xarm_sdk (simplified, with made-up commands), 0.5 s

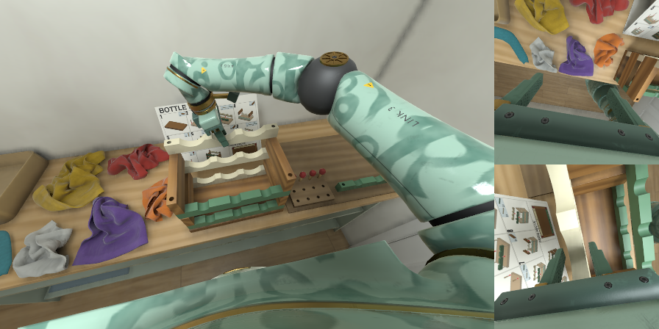R 508 -17 276, 0 -29 -96, -100 -3 1, 42. L 450 458 470, 0 0 -100, 0 -100 0, 110. Base. Camera 109 -14 647, 59 -12 -80, -20 -98 0
right.set_servo_cartesian([507.5, -16.8, 276.5, 179.6, -16.8, -88.0])
right.set_gripper_position(322)
left.set_servo_cartesian([449.9, 457.6, 469.8, 180.0, -0.2, 0.0])
left.set_gripper_position(850)
base.move(0.0, 0.0, 0.0)

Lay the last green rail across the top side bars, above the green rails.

right.set_servo_cartesian([504.0, -35.6, 326.0, 179.6, -16.7, -88.0])
right.set_gripper_position(291)
left.set_servo_cartesian([449.9, 457.5, 469.9, 180.0, -0.2, 0.0])
base.move(0.0, 0.1, 0.0)
